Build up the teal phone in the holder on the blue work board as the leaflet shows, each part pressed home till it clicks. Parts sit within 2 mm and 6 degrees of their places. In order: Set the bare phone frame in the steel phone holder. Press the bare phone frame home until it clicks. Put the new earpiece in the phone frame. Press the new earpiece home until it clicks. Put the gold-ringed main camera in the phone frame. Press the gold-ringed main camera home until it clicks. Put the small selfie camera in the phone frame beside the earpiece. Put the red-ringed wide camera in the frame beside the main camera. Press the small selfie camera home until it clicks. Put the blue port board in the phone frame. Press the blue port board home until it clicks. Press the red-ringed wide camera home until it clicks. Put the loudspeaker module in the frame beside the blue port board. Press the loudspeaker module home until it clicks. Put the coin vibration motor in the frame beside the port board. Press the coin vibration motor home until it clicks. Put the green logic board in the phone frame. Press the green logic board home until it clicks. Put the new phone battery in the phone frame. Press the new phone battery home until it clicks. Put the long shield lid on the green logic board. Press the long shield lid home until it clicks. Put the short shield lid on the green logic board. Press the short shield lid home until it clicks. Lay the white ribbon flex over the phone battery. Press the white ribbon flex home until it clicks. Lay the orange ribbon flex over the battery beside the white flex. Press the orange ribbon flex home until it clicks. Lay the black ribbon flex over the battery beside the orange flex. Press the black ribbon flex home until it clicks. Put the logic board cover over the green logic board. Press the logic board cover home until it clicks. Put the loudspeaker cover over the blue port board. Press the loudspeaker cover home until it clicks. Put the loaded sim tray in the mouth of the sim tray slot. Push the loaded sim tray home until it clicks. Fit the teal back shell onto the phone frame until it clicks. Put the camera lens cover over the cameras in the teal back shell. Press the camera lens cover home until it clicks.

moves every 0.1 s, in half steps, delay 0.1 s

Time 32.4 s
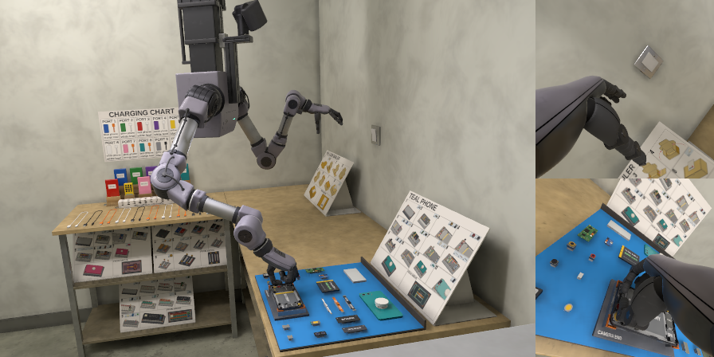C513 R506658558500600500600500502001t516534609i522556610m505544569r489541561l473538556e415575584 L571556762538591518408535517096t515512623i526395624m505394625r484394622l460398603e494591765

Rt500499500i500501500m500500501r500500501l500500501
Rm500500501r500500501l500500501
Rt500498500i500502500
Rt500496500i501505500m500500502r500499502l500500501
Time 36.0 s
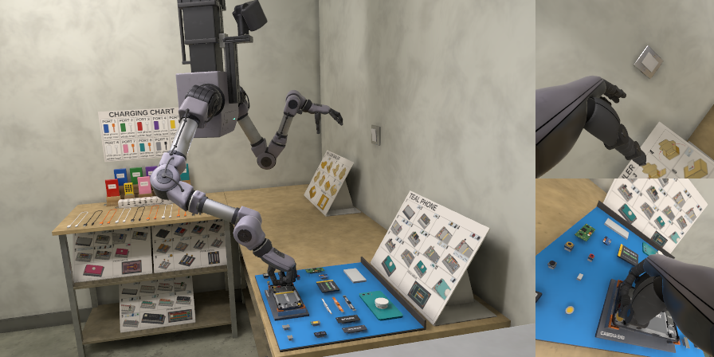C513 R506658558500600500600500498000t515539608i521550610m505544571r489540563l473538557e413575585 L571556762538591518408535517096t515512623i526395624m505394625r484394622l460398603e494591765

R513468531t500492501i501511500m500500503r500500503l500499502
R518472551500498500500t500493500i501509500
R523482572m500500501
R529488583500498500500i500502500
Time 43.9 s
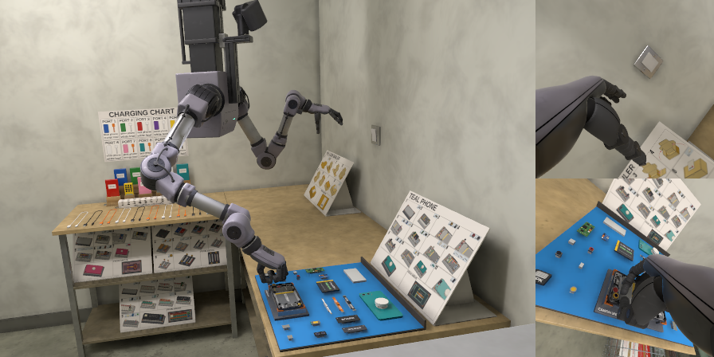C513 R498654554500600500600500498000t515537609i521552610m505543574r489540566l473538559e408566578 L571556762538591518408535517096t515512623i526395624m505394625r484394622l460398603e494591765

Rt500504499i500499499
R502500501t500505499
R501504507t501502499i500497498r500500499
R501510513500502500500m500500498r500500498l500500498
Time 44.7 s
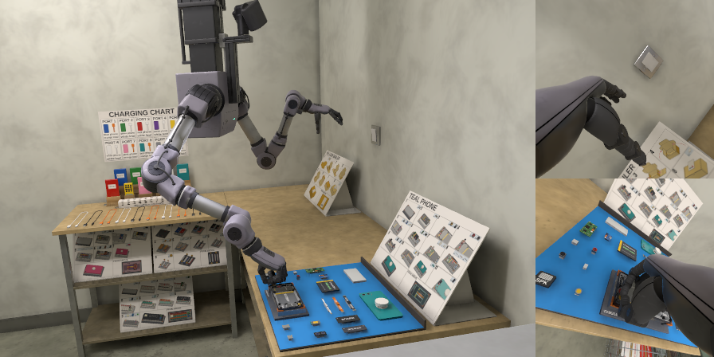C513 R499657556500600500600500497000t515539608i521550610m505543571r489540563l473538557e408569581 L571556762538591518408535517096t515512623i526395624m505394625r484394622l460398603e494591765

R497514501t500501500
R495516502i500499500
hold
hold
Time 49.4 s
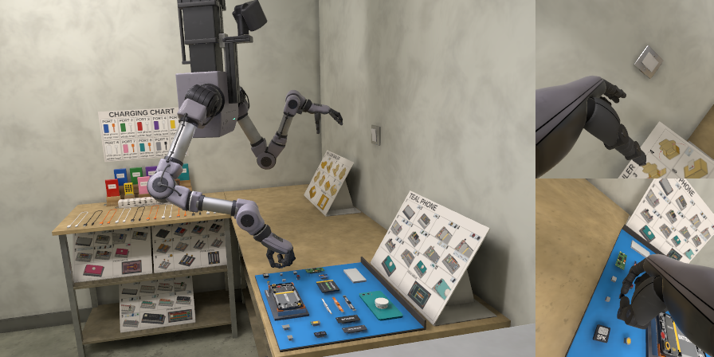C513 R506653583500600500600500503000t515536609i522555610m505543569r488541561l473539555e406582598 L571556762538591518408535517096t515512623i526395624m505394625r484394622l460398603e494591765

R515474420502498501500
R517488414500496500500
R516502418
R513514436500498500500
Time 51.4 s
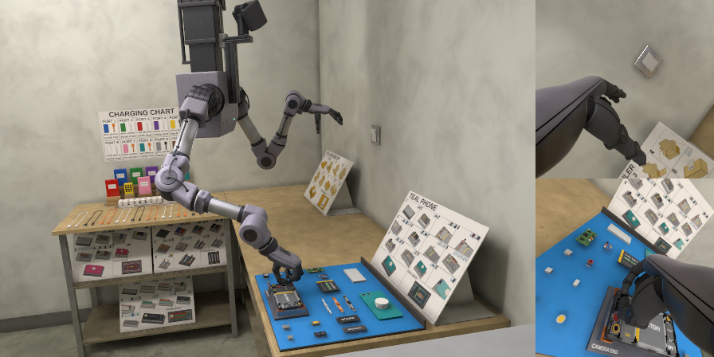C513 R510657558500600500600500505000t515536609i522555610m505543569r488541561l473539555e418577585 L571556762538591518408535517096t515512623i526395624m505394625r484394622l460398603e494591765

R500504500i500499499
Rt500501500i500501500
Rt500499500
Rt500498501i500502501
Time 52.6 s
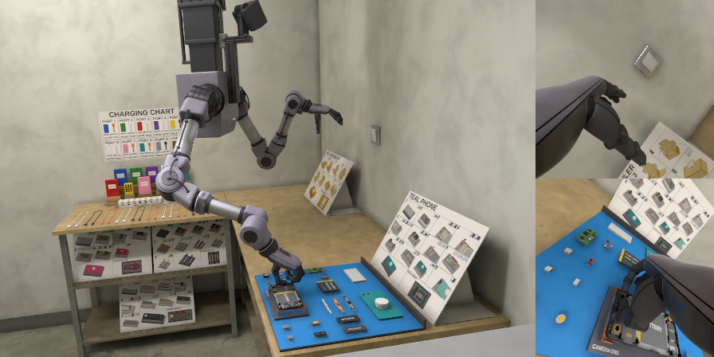C513 R510658558500600500600500505005t515532608i522560610m505543569r489541562l473539555e418578585 L571556762538591518408535517096t515512623i526395624m505394625r484394622l460398603e494591765

R498486499t500502500i500498500m500500505r500499504l500499505
R497484492500506500500t500507500i500495500
R499486487500512500500i499495500
R499492491500512500500i499495500r500500501
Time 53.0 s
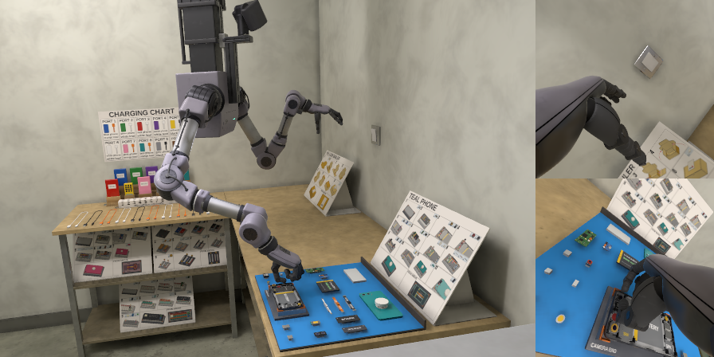C513 R510655557500600500600500502000t515535609i522557610m505543574r489540565l473538559e417576584 L571556762538591518408535517096t515512623i526395624m505394625r484394622l460398603e494591765

R500496496t500503500i499495500
R501500498500502500500t500503500i500495500
Rt500504499
R500500500t500505499
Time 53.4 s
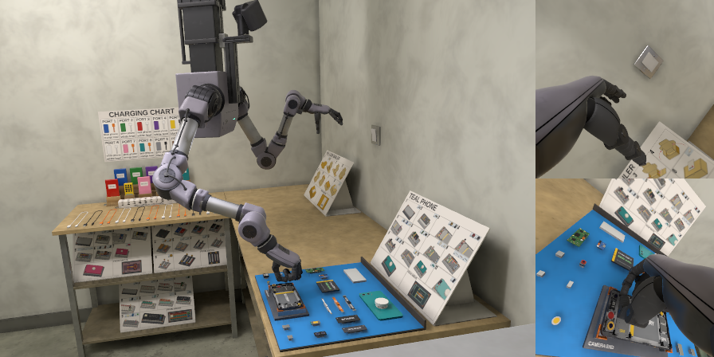C513 R510655556500600500600500498000t515539609i521551610m505543574r489540566l473538560e416576584 L571556762538591518408535517096t515512623i526395624m505394625r484394622l460398603e494591765

Rt501502498i500497498m500500499l500500499
R499500502t501502499m500500497r500500498l500500498
R501506509r500500497l500500497
R500510515m500500497
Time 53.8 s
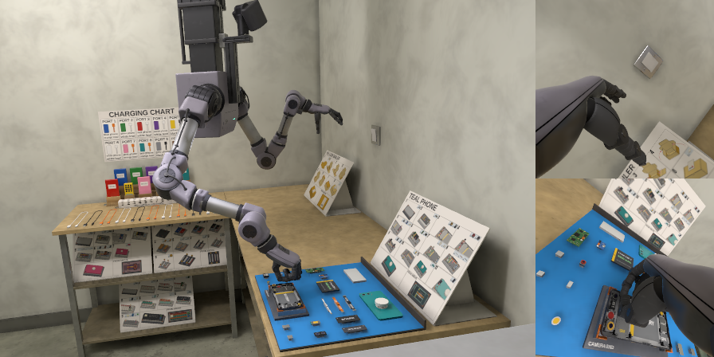C513 R510655557500600500600500498000t515540608i521550610m505543572r489540564l473538558e416576584 L571556761538591518408535517096t515512623i526395624m505394625r484394622l460398603e494591765

R499512513t500502499i500498499
R500512504
R500512500t500501499
R497512501
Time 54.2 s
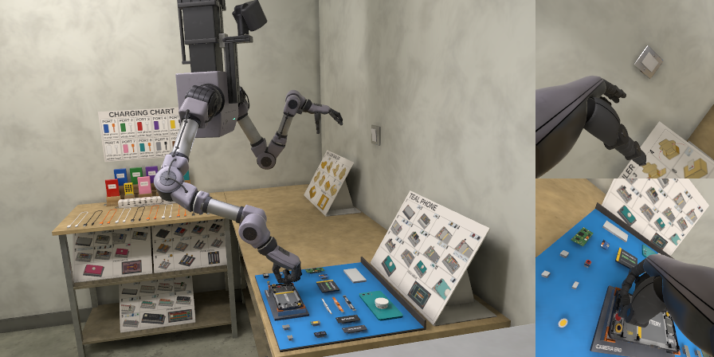C513 R510657558500600500600500498000t515540608i521550609m505543570r489540563l473538557e417578587 L571556762538591518408535517096t515512623i526395624m505394625r484394622l460398603e494591765

R495514502
R495516502i500499500m500500501
R493516501
hold
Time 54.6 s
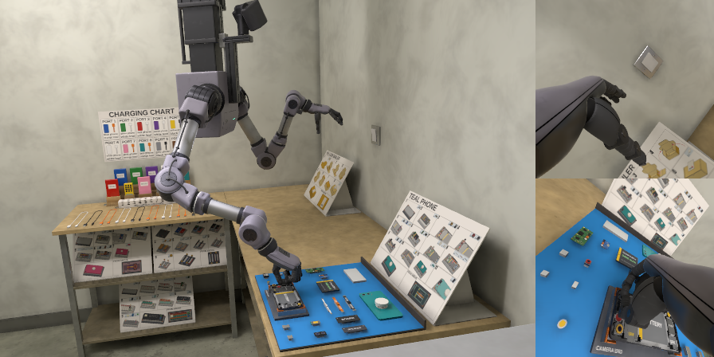C513 R510658558501600500600499498000t515539607i521549608m505543571r489540563l473538557e417578587 L571556761538591518408535517096t515512623i526395624m505394625r484394622l460398603e494591765

hold
R492506503
R494496504499502502500
R497484507500508500500t500499501i500502501m500500501r500500501l500500501
R502472512500514500500t501496500i501507500m500500502r500500502l500500502
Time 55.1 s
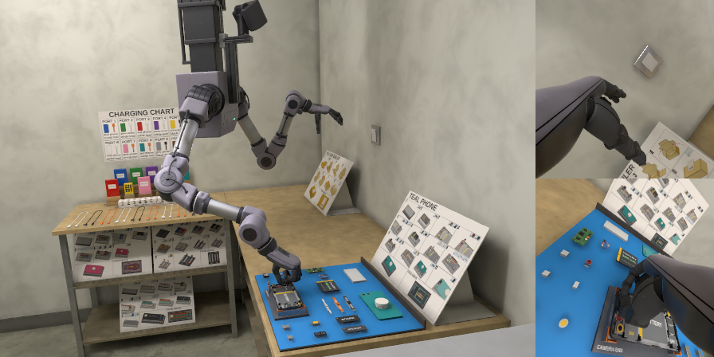C513 R510657559500600500600500497000t515539608i521550610m505543571r489540563l473538557e415578587 L571556762538591518408535517096t515512623i526395624m505394625r484394622l460398603e494591765

R505472515500526500500t501494500i501510500m500500503r500500503l500500503
R506482517500534500500t501494500
R506488522500538500500
R507492520500538500500
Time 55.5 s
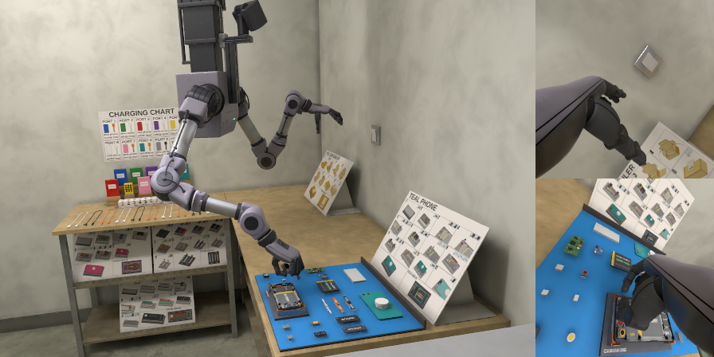C513 R511652562500600500597500477004t516533608i522560610m505543574r489540566l473538560e412580591 L571556762538591518408535517096t515512623i526395624m505394625r484394622l460398603e494591765

R506494517498540499500t499500500
R506494517498540499500
R505496519500538500500
R508498518500538500500
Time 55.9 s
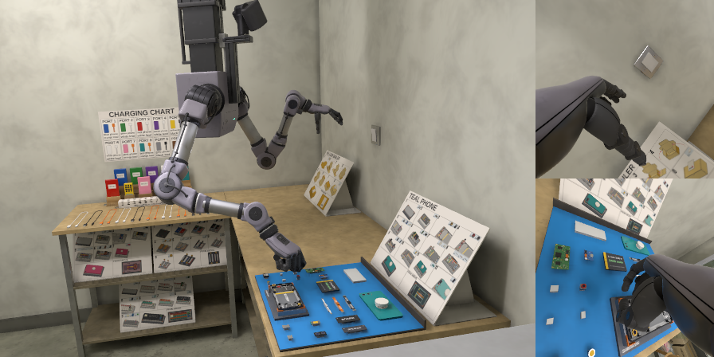C513 R512650566500600500587500450004t515532608i522560610m505543574r489540566l473538560e413587601 L571556762538591518408535517096t515512623i526395624m505394625r484394622l460398603e494591765

R508498518500540500500
R505500519499540502500
R506500517499538502500
R506502517500538500500
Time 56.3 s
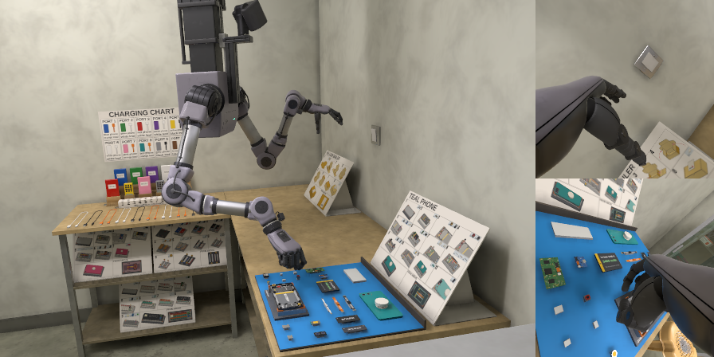C513 R513650570500600500569500427004t515533608i522560610m505543574r489540566l473538560e419593612 L571556762538591518408535517096t515512623i526395624m505394625r484394622l460398603e494591765

R508502518500540500500
R506502517499538502500
R506502517500538500500
R506504517500538500500
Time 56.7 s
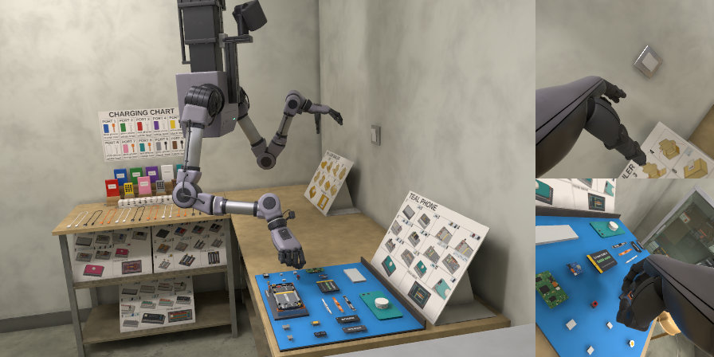C513 R515650574500600500545500411004t515533608i522560610m505543574r489540566l473538560e426597621 L571556762538591518408535517096t515512623i526395624m505394625r484394622l460398603e494591765

R505508519499538502500
R509508521499538502500
R507512520500538500500
R508516518500538500500
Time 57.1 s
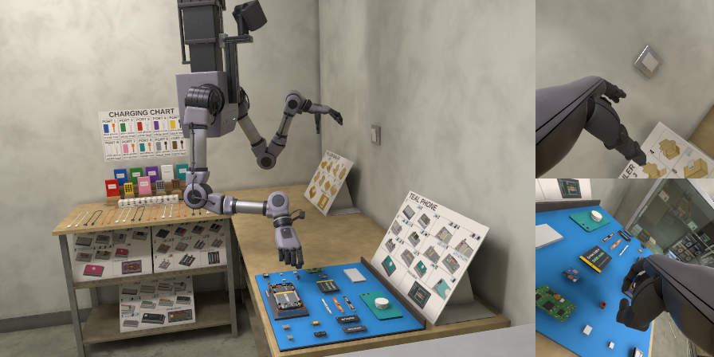C513 R516652578500600500518500402004t515533608i522560610m505543574r489540566l473538560e434599629 L571556762538591518408535517096t515512623i526395624m505394625r484394622l460398603e494591764

R505518515500526500500
R504518510499514502500
R500514504499504502500
R500508500
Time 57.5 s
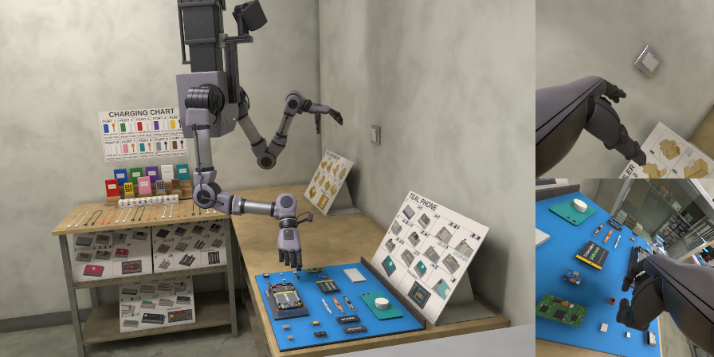C513 R517656581500600500501500400004t515533608i522560610m505543574r489540566l473538560e439600633 L571556762538591518408535517096t515512623i526395624m505394625r484394622l460398603e494591765

hold
hold
hold
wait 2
R504512502
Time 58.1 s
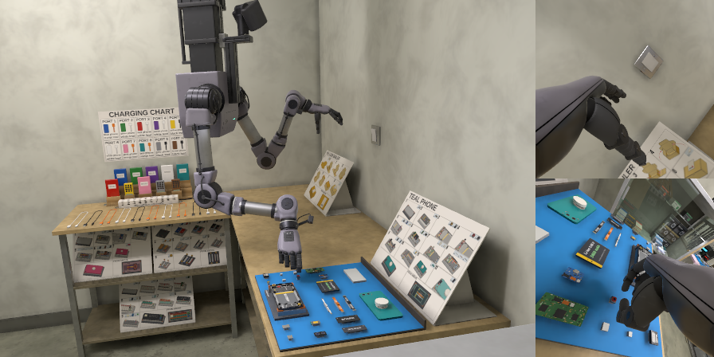C513 R517656580500600500501500400004t515533608i522560610m505543574r489540566l473538560e439600633 L571556762538591518408535517096t515512623i526395624m505394625r484394622l460398603e494591765

R506524500
R506526500
R502522501
R502516501
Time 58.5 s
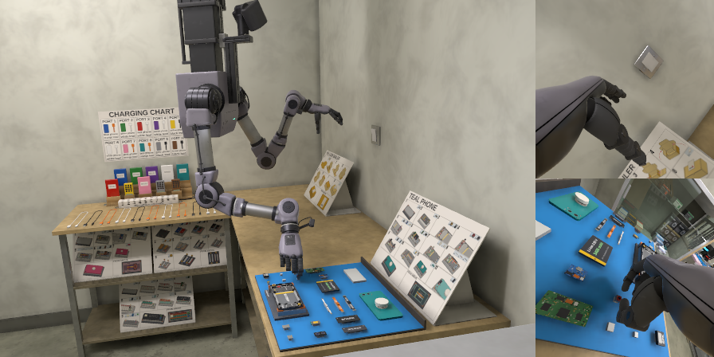C513 R518660581500600500502500400004t515533608i522560610m505543574r489540566l473538560e441600633 L571556762538591518408535517096t515512623i526395624m505394625r484394622l460398603e494591765

R500510500
hold
hold
R500500500t501502500i500498500
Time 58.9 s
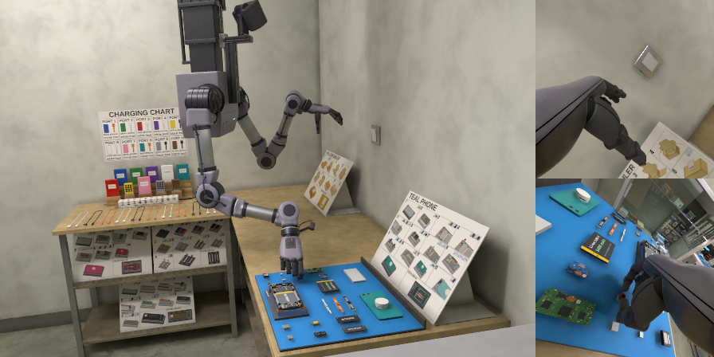C513 R518662581500600500501500400004t515533608i522560610m505543574r489540566l473538560e441600633 L571556762538591518408535517096t515512623i526395624m505394625r484394622l460398603e494591765

Rt500505500i499495500
hold
Ri500495500
Rt500499500i500499499
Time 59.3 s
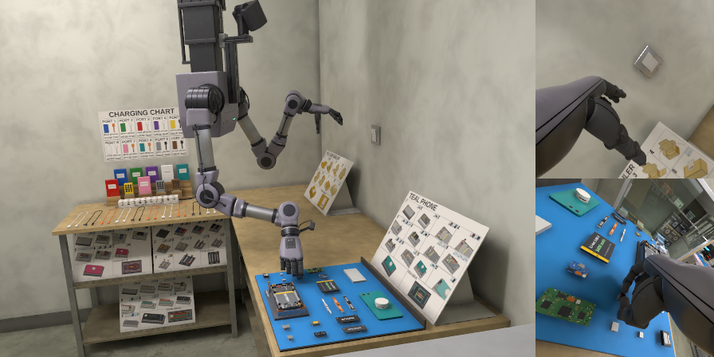C513 R518662581500600500502500400000t515536608i522556610m505543574r489540566l473538560e441600633 L571556762538591518408535517096t515512623i526395624m505394625r484394622l460398603e494591765

Rt501501499i500497498m500500498r500500498l500500498
R500500500i500498498m500500497r500500497
R500494500t501503499i500497499m500500497r500500497l500500497
R499486497m500500497r500500497
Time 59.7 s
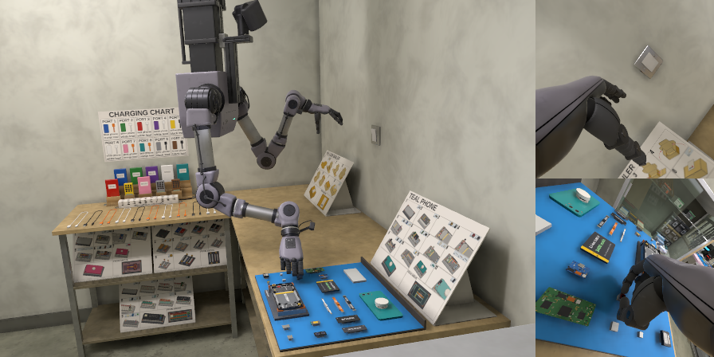C513 R518662581500600500502500400000t515535608i522555609m505543572r489540563l473538558e441600633 L571556762538591518408535517096t515512623i526395624m505394625r484394622l460398603e494591765

R496474494m500500497r500501498l500501498
R492466488i500498499
R484460476
R474462463
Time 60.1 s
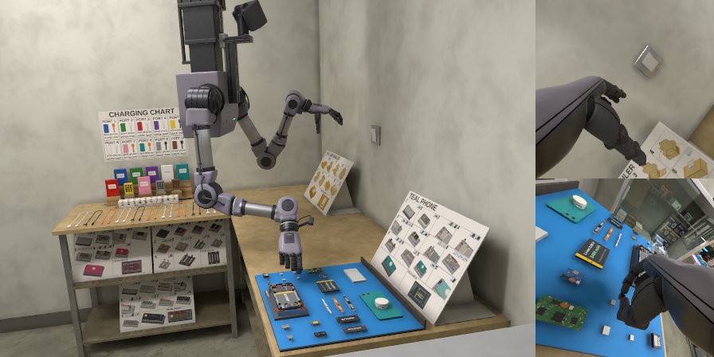C513 R516655578500600500502500400000t515535608i522555610m505543569r489541561l473539556e438600630 L571556762538591518408535517096t515512623i526395624m505394625r484394622l460398603e494591765

R465468449
R456476437500498500500
R453488434
R455502436
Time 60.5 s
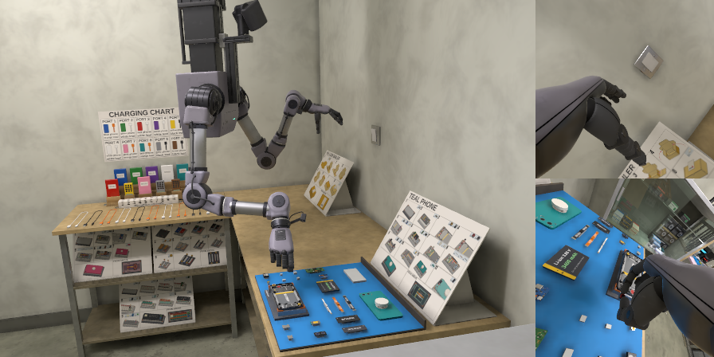C513 R507650566500600500502500400000t515535608i522555610m505543569r489541561l473539556e429597617 L571556761538591518408535517096t515512623i526395624m505394625r484394622l460398603e494591765

R465514449
R474520463
R486518481
R494514493
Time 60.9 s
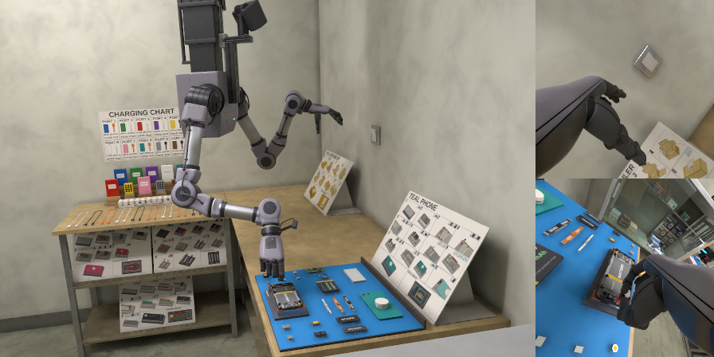C513 R501653557500600500502500400000t515535608i522555610m505543569r489541561l473539556e424593610 L571556761538591518408535517096t515512623i526395624m505394625r484394622l460398603e494591765

R499510497
R501506498
hold
hold
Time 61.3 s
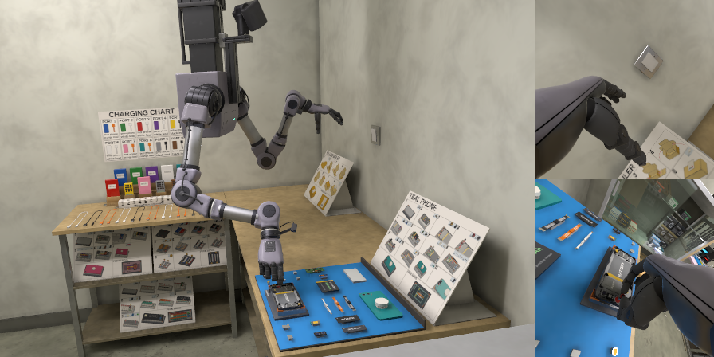C513 R501655557500600500502500400000t515535608i522555610m505543569r489541561l473539556e424593610 L571556762538591518408535517096t515512623i526395624m505394625r484394622l460398603e494591765

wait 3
R499506502
R499512502
R500512500
R500508500
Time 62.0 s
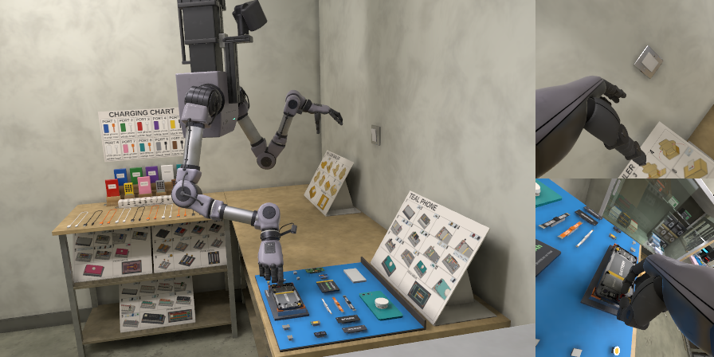C513 R501657557500600500502500400000t515535608i522555610m505543569r489541561l473539556e424594611 L571556762538591518408535517096t515512623i526395624m505394625r484394622l460398603e494591765

hold
R498502499t500502499r500500499l500500499
Rt500501500i500499500r500500499l500500499
R500502500t500499500i500501500r500500501l500500501
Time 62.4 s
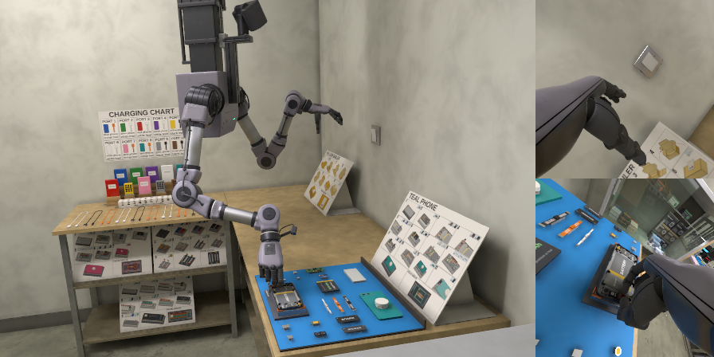C513 R501657557500600500502500400000t515535608i522555610m505543569r488541561l473539555e424594611 L571556762538591518408535517096t515512623i526395624m505394625r484394622l460398603e494591765

Rr500500501l500500501
R500500500t500498500i500502500
Rt500496500i500505500m500500502r500499502l500500501
Rt500498500m500500504r500499503l500499502
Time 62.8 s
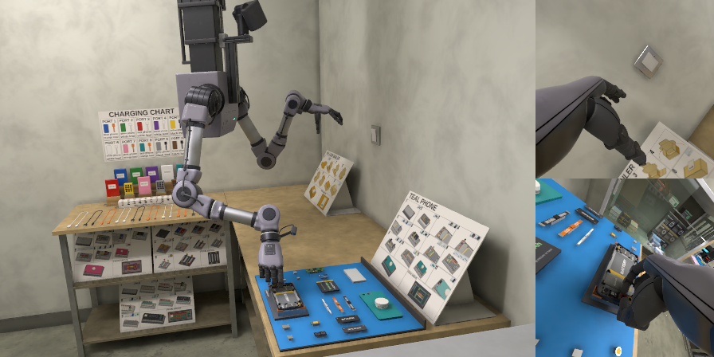C513 R501657557500600500502500400003t515533609i522558610m505543569r489541562l473539556e424594611 L571556762538591518408535517096t515512623i526395624m505394625r484394622l460398603e494591765

Rm500500504r500499503l500499503
R500498500m500500503r500500502
R500492500m500500502r500500502
R500488500t501503500i500498500l500500501
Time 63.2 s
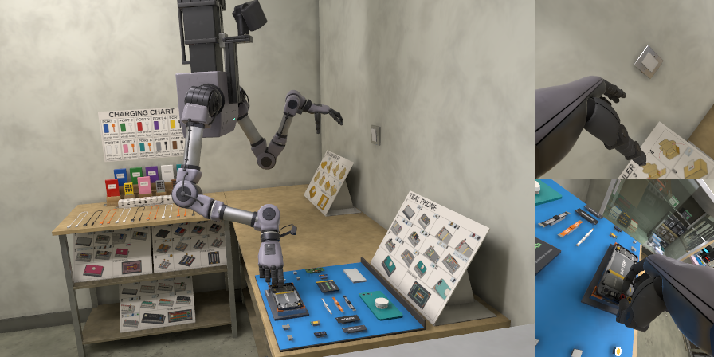C513 R501657557500600500502500400005t515532609i522561610m505543574r489540565l473538559e424594611 L571556762538591518408535517096t515512623i526395624m505394625r484394622l460398603e494591765

R493486501t500505500i499495500
R488486502500502500500i499495500
R489492500t500503500i500494500
R496496500t500503500i499494500
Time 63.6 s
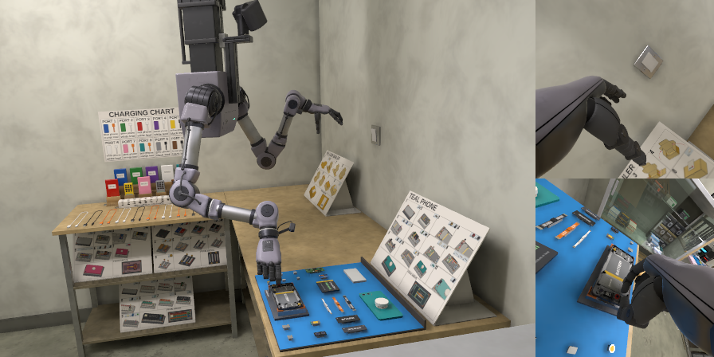C513 R499654557500600500501500400000t515537609i522555610m505543574r489540566l473538560e422593610 L571556762538591518408535517096t515512623i526395624m505394625r484394622l460398603e494591765

Rt500503500i499495499
Rt500504500
Rt500504500
Rt501501499i500498499
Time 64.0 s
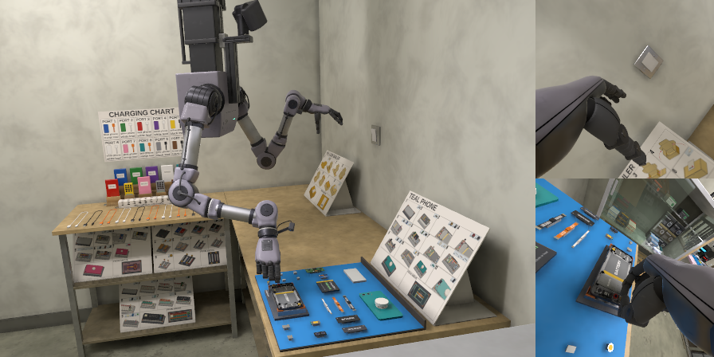C513 R499654557500600500501500400000t515541609i521551610m505543574r489540566l473538560e422593610 L571556762538591518408535517096t515512623i526395624m505394625r484394622l460398603e494591765

R502502501t501502498i500496498m500500498r500500498l500500498
R509506499t501501498m500500497r500500497
R515510500i500497499m500500497r500500497l500500497
R513512501t500501499i500498499m500500498r500501498
R506512502
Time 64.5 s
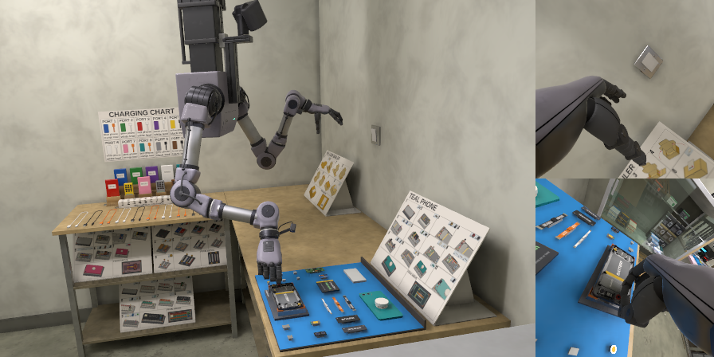C513 R501655557500600500501500400000t515539608i521550609m505543571r489540563l473538557e425594611 L571556762538591518408535517096t515512623i526395624m505394625r484394622l460398603e494591765

R499512502
R500512500
R499514502
R497516503i500499500l500500501
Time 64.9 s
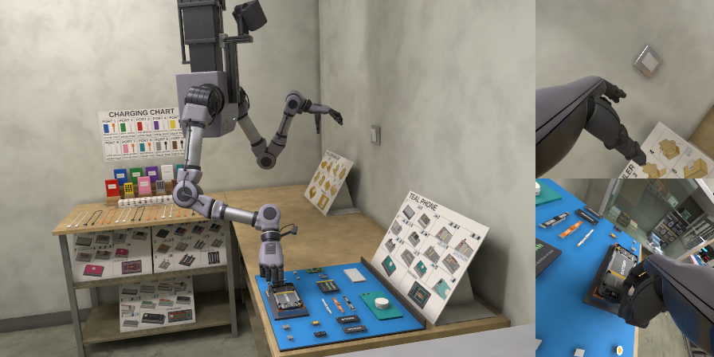C513 R502657557500600499502499400000t515539607i521549608m505543570r489541562l473538556e425594612 L571556761538591518408535517096t515512623i526395624m505394625r484394622l460398603e494591765

R496514505t501502501m500500501r500500501
hold
hold
R496506505
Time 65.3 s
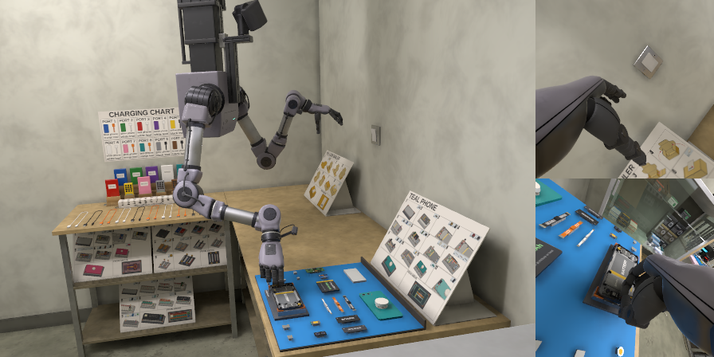C513 R502657557501600499502499400000t515539607i521549608m505543571r489541563l473538557e425594612 L571556761538591518408535517096t515512623i526395624m505394625r484394622l460398603e494591765

R496498505
R498490504502494501500
R504484502502484501500
R505484498500474500500
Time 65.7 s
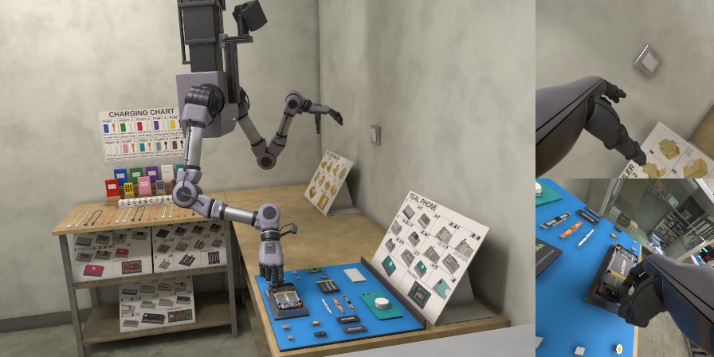C513 R502656558500600500505500400000t515539608i521550610m505543571r489541563l473538557e423594611 L571556762538591518408535517096t515512623i526395624m505394625r484394622l460398603e494591765

R508488497500468500500
R507492499500464500500
R507494499500462500500
R507496499500464500500
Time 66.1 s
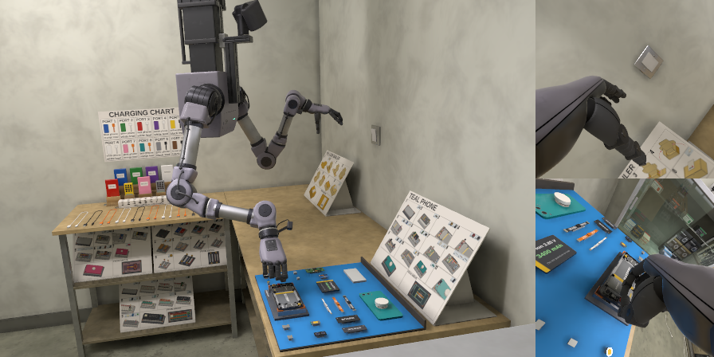C513 R503654558500600500528500404000t515539608i521550610m505543571r489541563l473538557e418591607 L571556762538591518408535517096t515512623i526395624m505394625r484394622l460398603e494591765

R505498498500464500500
R507498499501464498500
R504498500501464498500
R507496499500464500500
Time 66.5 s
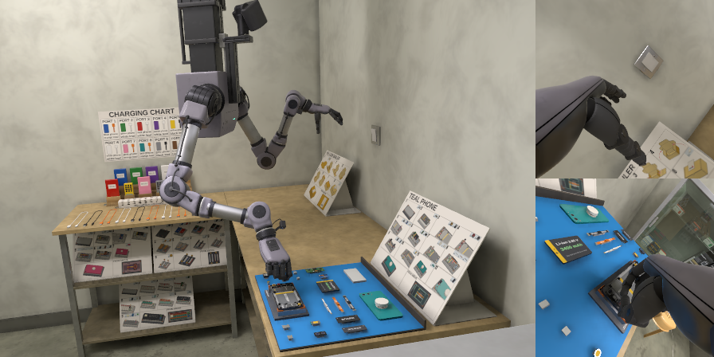C513 R504653557500600500553500415000t515539608i521550610m505543571r489541563l473538557e414587602 L571556762538591518408535517096t515512623i526395624m505394625r484394622l460398603e494591765

R507498499500464500500
R507500499501464498500
R504500500501464498500
R505500498500464500500
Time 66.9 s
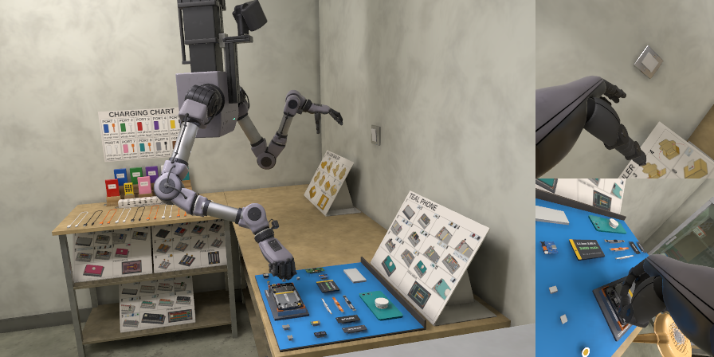C513 R506653557500600500574500432000t515539608i521550610m505543571r489541563l473538557e412583597 L571556762538591518408535517096t515512623i526395624m505394625r484394622l460398603e494591765

R505500498500464500500
R507500499500464500500
R507500499500464500500
R507500499503464499500
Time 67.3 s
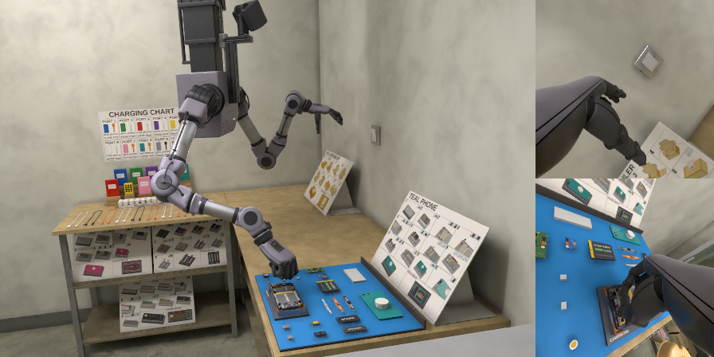C513 R507653557500600499589500454000t515539608i521550610m505543571r489541563l473538557e411580591 L571556762538591518408535517096t515512623i526395624m505394625r484394622l460398603e494591765

R507500499503464499500
R505502498500464500500
R506504500500464500500
R507504499500466500500
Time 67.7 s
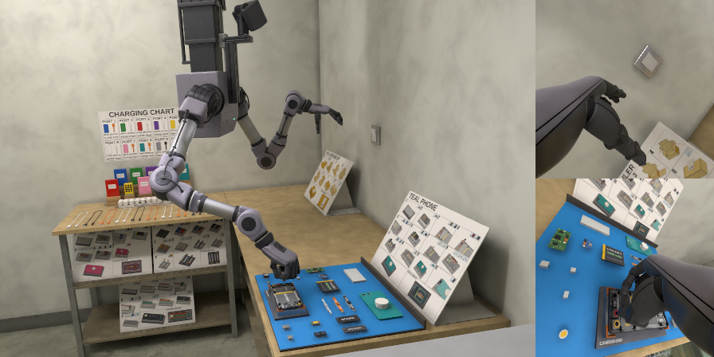C513 R508653557500600500598500480000t515539608i521550610m505543571r489541563l473538557e413576586 L571556762538591518408535517096t515512623i526395624m505394625r484394622l460398603e494591765

R507504499500470500500
R505504498500482500500
R503504499502492501500
hold
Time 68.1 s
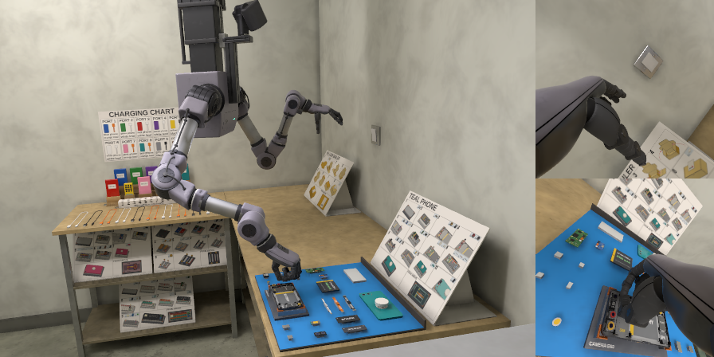C513 R510654556501600500600499497000t515539608i521550610m505543571r489541563l473538557e416575584 L571556762538591518408535517096t515512623i526395624m505394625r484394622l460398603e494591765

hold
hold
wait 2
R499506508
R498512514498500499500
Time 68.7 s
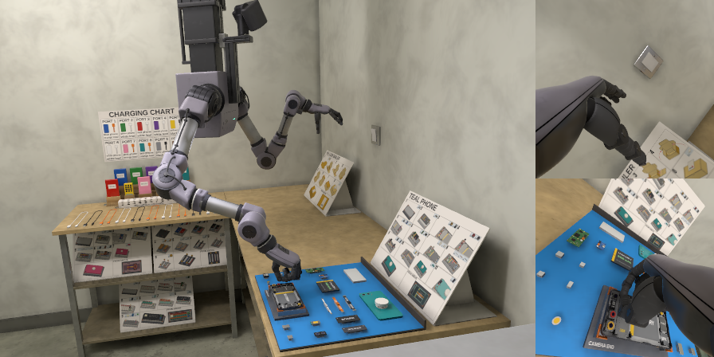C513 R510655557500600500600500498000t515539608i521550610m505543571r489541563l473538557e416576584 L571556761538591518408535517096t515512623i526395624m505394625r484394622l460398603e494591765

R498514514
R499512508
R499512502
R497516501
